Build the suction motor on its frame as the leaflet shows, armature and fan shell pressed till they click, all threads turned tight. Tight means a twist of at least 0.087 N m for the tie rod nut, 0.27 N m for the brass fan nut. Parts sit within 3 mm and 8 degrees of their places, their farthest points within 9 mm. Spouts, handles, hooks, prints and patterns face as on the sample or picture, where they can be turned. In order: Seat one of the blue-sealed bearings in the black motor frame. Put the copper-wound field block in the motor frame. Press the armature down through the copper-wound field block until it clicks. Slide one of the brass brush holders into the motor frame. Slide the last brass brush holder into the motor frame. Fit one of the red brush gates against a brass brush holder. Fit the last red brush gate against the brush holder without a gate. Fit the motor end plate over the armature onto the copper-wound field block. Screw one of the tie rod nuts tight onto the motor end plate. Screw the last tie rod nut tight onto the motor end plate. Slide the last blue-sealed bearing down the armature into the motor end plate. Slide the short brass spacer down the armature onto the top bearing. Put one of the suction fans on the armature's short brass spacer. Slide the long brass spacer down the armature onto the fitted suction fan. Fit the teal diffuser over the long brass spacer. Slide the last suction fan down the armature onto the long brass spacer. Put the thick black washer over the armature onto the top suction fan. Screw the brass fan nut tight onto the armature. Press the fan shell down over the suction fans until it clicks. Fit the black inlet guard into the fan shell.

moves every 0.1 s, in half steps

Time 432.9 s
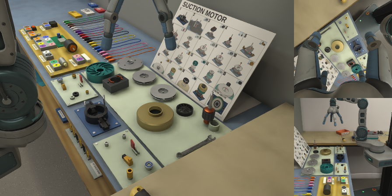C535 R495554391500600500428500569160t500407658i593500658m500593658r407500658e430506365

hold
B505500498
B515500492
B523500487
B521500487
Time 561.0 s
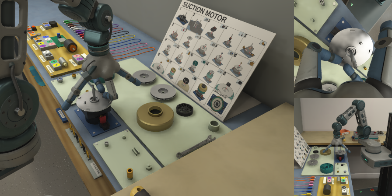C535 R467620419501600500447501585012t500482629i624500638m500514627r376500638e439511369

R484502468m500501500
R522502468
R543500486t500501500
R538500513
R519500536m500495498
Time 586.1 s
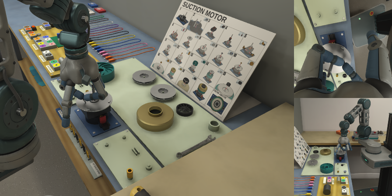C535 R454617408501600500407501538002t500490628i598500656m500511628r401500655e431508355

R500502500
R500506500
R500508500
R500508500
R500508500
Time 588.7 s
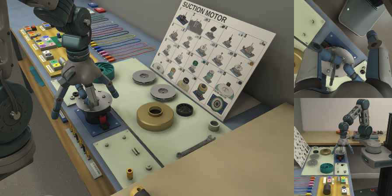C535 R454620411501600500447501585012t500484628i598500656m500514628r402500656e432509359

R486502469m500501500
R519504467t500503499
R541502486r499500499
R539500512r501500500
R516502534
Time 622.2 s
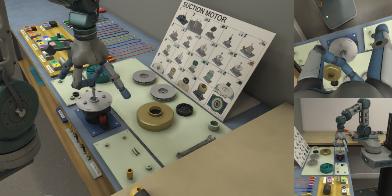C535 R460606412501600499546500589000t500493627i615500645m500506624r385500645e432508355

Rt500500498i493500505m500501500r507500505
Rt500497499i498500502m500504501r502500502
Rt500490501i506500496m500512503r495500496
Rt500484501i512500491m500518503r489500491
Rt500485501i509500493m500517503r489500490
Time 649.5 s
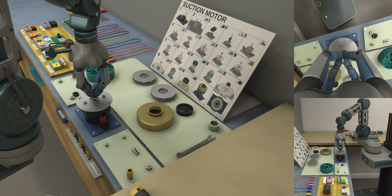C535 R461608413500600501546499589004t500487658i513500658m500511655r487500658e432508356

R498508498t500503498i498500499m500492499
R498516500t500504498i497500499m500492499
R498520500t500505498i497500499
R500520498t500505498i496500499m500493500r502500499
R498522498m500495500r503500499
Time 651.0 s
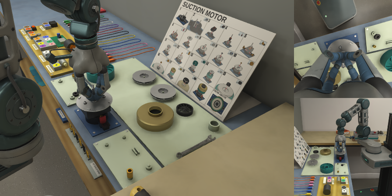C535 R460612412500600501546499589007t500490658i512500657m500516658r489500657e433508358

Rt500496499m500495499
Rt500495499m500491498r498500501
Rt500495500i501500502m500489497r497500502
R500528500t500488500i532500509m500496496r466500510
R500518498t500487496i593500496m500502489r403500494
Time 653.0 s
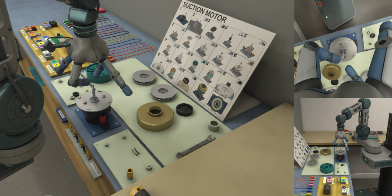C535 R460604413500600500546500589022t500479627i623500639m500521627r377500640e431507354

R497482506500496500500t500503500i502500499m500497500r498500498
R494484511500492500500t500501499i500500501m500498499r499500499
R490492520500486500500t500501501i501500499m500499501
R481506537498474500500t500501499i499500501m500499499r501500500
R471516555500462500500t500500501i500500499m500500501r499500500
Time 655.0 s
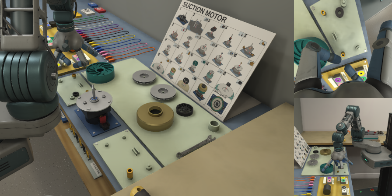C535 R430624472500600500418500557019t500481628i624500638m500519628r376500638e432519411

R500500498500500500500
R500502498
R500516498
R500532498
R500534500
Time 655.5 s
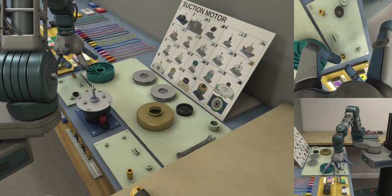C535 R430628471500600500418500557019t500481628i624500638m500519628r376500638e432520413

R500528500
R500524500
R500524500
R500516500
hold
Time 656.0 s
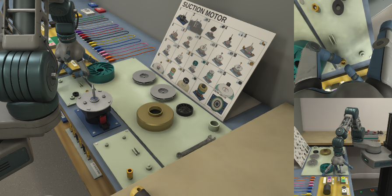C535 R430634471500600500418500557019t500481628i624500638m500519628r376500638e432523416

hold
Rt500505500m500495500
hold
Rt500505500m500495500
Rt500505500m500495500
Rt500505500m500495500
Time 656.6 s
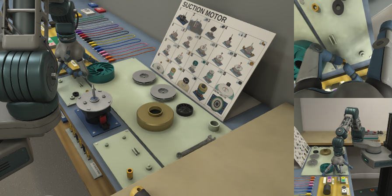C535 R430634471500600500418500557009t500486628i624500638m500514628r376500638e432523416

Rt500500499m500499499
Rt500501498i499500501m500498497r501500501
Rt500502496i497500503m500496495r504500503
Rt500502498i495500505m500497497r506500505
Rt500503498i494500505m500496497r507500506
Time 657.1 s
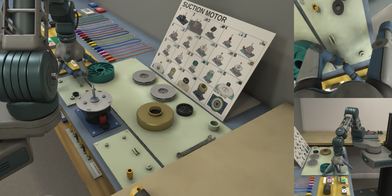C535 R430634471500600500418500557007t500487627i622500640m500513627r378500640e432523416

Ri493500505m500495496r507500505
Ri494500505r507500505
Rt500503497i493500505m500494495r507500505
R500498500i493500505r507500505
R500484500i493500505r507500505
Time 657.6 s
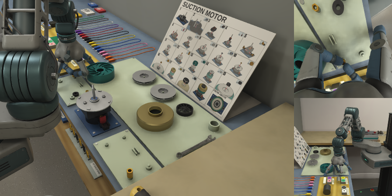C535 R430634471500600500418500557006t500487628i612500648m500513628r389500648e432523416

R500468500i493500505r507500504
R500454500i494500503r507500504
R500448498i499500501r507500504
R503454496r507500503
R505466493i498500501
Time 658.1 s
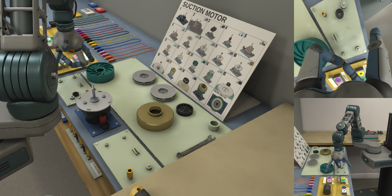C535 R430623471500600500418500557006t500487627i606500652m500513628r399500654e433518410

R509474483i501500499r504500502
R516474470500502500500
R527474444500504500500i499500500
R540472422500506500500i497500502
R549470406500506500500i495500502
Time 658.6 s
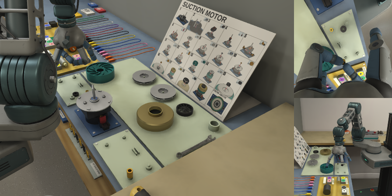C535 R436616460500600500419500559006t500487627i605500652m500513628r403500656e435513397

R552470398498506500500
R553470394498506500500
R555468395498508500500i495500502
R555468396498508500500
R552468398498506500500
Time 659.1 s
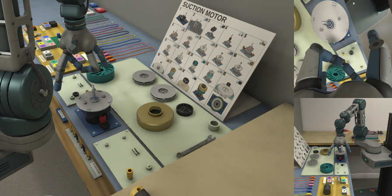C535 R450607432500600501423500564006t500487627i599500655m500513627r403500656e435508370

R550470402498506500500
R546474409498506500500
R535492437
R521510465498502500500
R509512487
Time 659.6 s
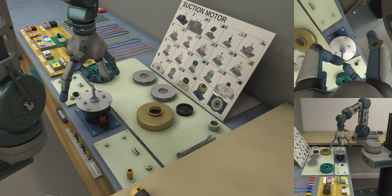C535 R460603413500600500426500567006t500487627i597500656m500513627r403500656e431507354

R503506496
hold
hold
hold
R498500500
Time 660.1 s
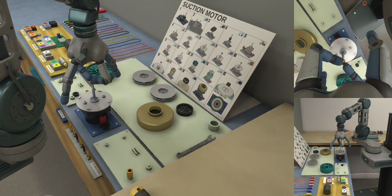C535 R461604412500600500426500567006t500487627i597500656m500513627r403500656e431507355

R498502500
R498506500
R500510500500502502500
R500512502
R502512500
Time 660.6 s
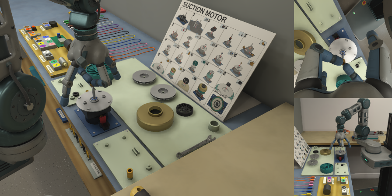C535 R460606412499600499426500568006t500487627i597500656m500513627r403500656e432507356

R500510500
R500510500
R500512500
R500512500
R500512500
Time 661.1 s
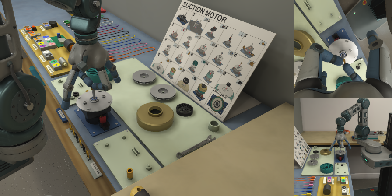C535 R460609412499600499426500568006t500487627i597500656m500513627r403500656e433507357

R500510500
R500510500
R500512500
R500512500
R500512500
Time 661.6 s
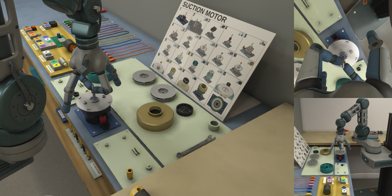C535 R460613412499600500426500568006t500487627i597500656m500513627r403500656e434507359

R500510500
R500512500
R500512500
R500512500
R500510500
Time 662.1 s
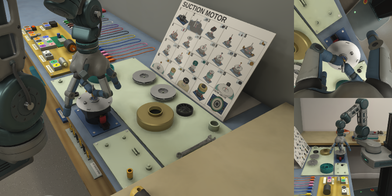C535 R460615412499600499426500568006t500487627i597500656m500513627r403500656e434508361

R500512500
R500512500
R500510500
R500506500
hold
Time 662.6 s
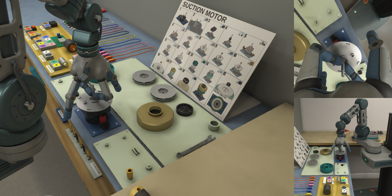C535 R460618412499600500426500568006t500487627i597500656m500513627r403500656e435508362

hold
Rt500503499m500495496
Rt500501499m500498498
Rt500499500m500501500
Rt500497500m500503500
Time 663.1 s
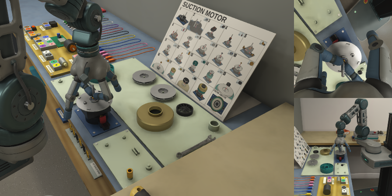C535 R460618412499600500426500568007t500487627i597500656m500513627r403500656e435508362

Rt500496500m500504500
Ri502500499r498500499
Ri513500493r486500492
Ri515500492r485500491
Ri519500488r485500491
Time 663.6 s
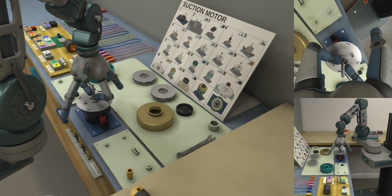C535 R460618412499600500426500568014t500483627i606500651m500517627r394500651e435508362

Ri516500489r486500490
Ri512500491r489500492
R500490500i507500494r490500492
R500478500
R500464500i502500498
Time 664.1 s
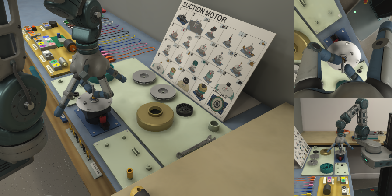C535 R460615412499600500426500568015t500483628i623500639m500517627r377500639e435508361

R500454500500500498500
R500458500
R498470500
R500484500
hold
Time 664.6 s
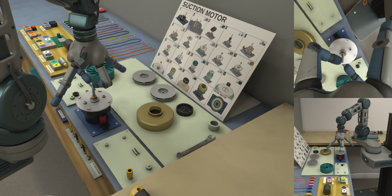C535 R460607412500600500426500568015t500483627i624500638m500517627r376500639e432507355

hold
R500500500
hold
Rt500494509i497500502m500506509r503500502
Rt500474526i488500510m500527527r512500510
Rt500448531i477500515m500557531r522500515
Rt500437521i474500516m500569521r526500516
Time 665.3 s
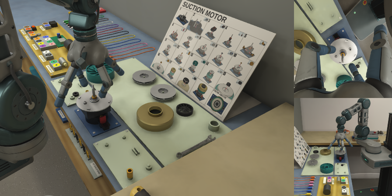C535 R460607412500600500426500568061t500459653i614500646m500539651r386500646e432507355

Rt500449505i479500511m500551507r521500511
Rm500530498
Rt500489497i495500502m500512497r505500502
Rt500496499
R500498500t500503499i494500500m500497499r506500500
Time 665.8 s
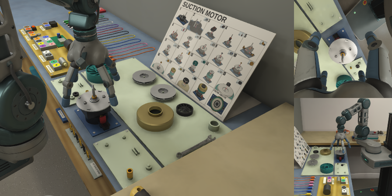C535 R460607412500600500426500568160t500407658i594500657m500592658r406500657e432507355

R506488503500502500500t500512500i487500500m500489500r513500500
R513472509500506500500i488500500m500488500r512500500
R531458518500516500500t500512500i488500500m500489500r512500500
R550448528500528500500t500511500i488500500m500489500r512500500
R572458540500538500500t500511500i488500500m500489500r512500500
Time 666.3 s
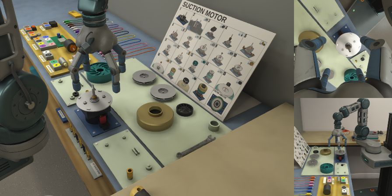C535 R468597417500600500437500578132t500426658i576500658m500576658r425500658e433507357

R586476549500546500500t500511500i488500500m500489500r511500500e545512560
R593504555500550500500t500511500i488500500m500489500r511500500
R594524553500550500500t500504500i490500500m500489500r510500500
R590540552500550498500t500504500i495500500m500496500r504500500
R586550549500548498500t500503500i497500500m500496500r504500500
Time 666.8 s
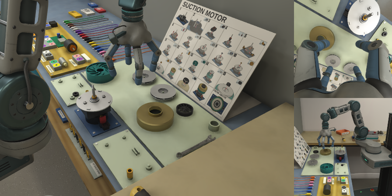C535 R492601430499600499478501597107t500436658i562500658m500563658r437500658e447512376

R585554547502546498500t500503500i497500500r503500500
R584556549502546498500t500506500i491500500m500491500r509500500
R579552546500542498500t500501500i498500500m500498500r502500500
R570546540500538498500i501500500r499500500
R551534530500528498500
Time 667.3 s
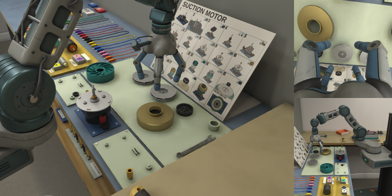C535 R512614442499600500515501599100t500440658i558500658m500559658r441500658e464523393

R535522521503518496500
R516510511503510496500
R506504503500504498500i501500500
hold
hold
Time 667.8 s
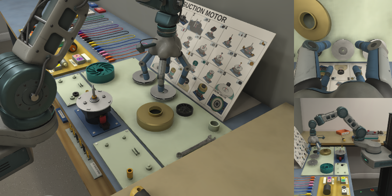C535 R516616444500600500521500598101t500440658i560500658m500560658r440500658e467526397

R498512500
R498524500
R500532500
R500530498
R498524498
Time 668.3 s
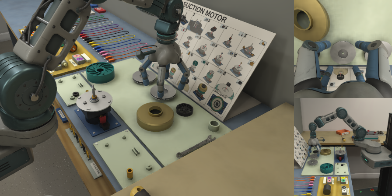C535 R516623443500600500521500598101t500440658i560500658m500560658r440500658e468527398

R498518500
R500516500
R500516500
R500510500
hold
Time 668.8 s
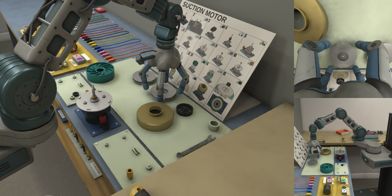C535 R515626443500600500521500598101t500440658i560500658m500560658r440500658e469529399

R500500500
hold
Rt500505500i495500500m500496500r505500500
hold
Rm500496500
Rt500505500i495500500m500495500r505500500
Rt500505500i495500500m500495500r505500500
Rt500505500i495500500m500495500r505500500
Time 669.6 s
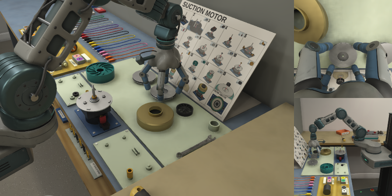C535 R515626443500600500521500598085t500448658i552500658m500553658r448500658e469529399

Rt500505500i495500500m500495500r505500500
Rt500505500i495500500m500495500r505500500
Rt500505500i495500500m500494500r505500500
Rt500499500i495500500m500500499r500500499
Ri494500500
Ri494500500r498500500
Rt500499500i494500500m500501500
Ri494500499
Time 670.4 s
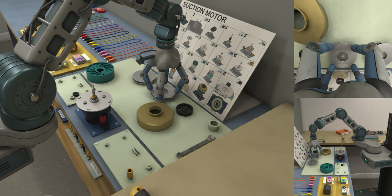C535 R515626443500600500521500598081t500450658i543500658m500551657r449500657e469529399

Ri494500500
Ri494500500
Rt500503499i497500499m500497499r504500499
Rt500507498i491500497m500490498r510500498
Rt500511498i485500495m500484497r517500497
Rt500509498i484500495m500485497r515500497
Rm500489498
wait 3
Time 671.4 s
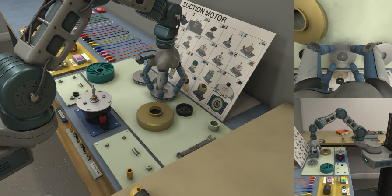C535 R515626443500600500521500598069t500456656i541500657m500544656r453500657e469529399

R502486498
R498468498
R484454489
R461450478e466470463
R437448465
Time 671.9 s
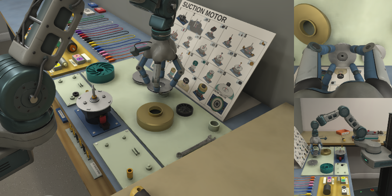C535 R512618441500600500521500598069t500456656i541500657m500544656r453500657e464524394

R419446454
R408446450
R406448447
R406448447
R404446447
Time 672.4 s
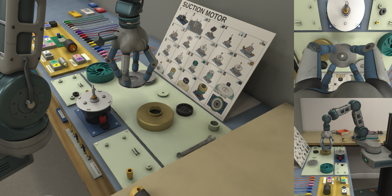C535 R489604428501600501522499598069t500456656i541500657m500544656r453500657e446511375

R404448449
R404452447
R406466449
R413484453
R439506466
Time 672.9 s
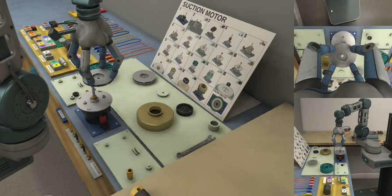C535 R463594414501600501521499598069t500456656i541500657m500544656r453500657e431508354

R467518481
R487516495
R496506499
hold
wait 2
R500502502
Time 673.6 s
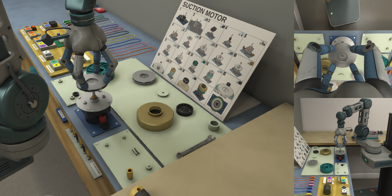C535 R460597412500600500521500598069t500456656i541500657m500544656r453500657e429508351

R500504502
R500508500
R500510500
R500510500
R500510500
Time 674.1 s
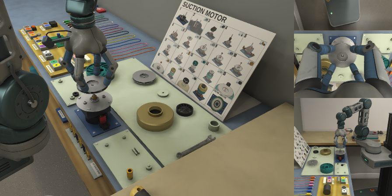C535 R460599412500600500521500598069t500456656i541500657m500544656r453500657e430508352

R500510500
R500510500
R500510500
R500510500
R500510500
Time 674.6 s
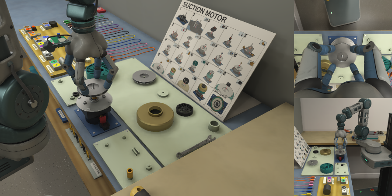C535 R460602412500600500521500598069t500456656i541500657m500544656r453500657e430508353

R500510500
R500510500
R500510500
R500510500
R500510500
